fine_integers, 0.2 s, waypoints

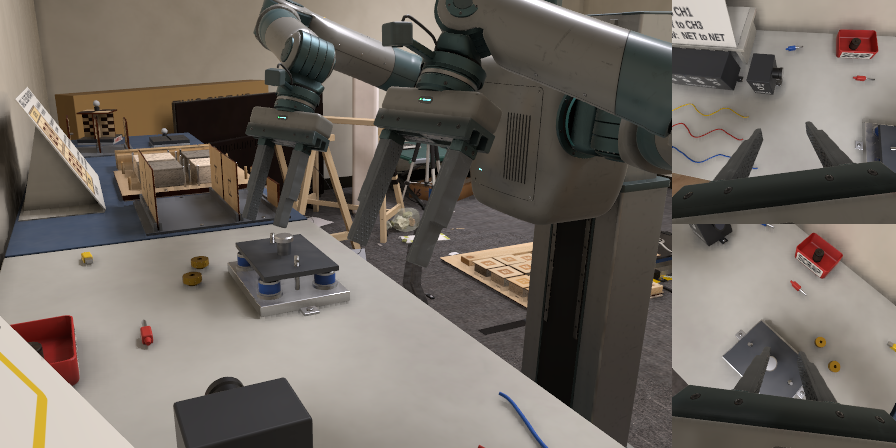R 617 65 116, 37 22 -90, 59 -81 4, 50. L 572 399 170, 45 15 -88, 30 -95 0, 80. Base. Camera 842 933 371, -35 -89 -29, -93 37 -1
61694,6514,11605,-28239,-9397,-6526,5010,57171,39886,16986,-29395,-4568,-7344,7957,0,0,0

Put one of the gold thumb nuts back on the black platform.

66561,4476,10400,-27931,-13183,-4103,5010,57224,39888,16958,-29399,-4566,-7331,7957,-2,0,3
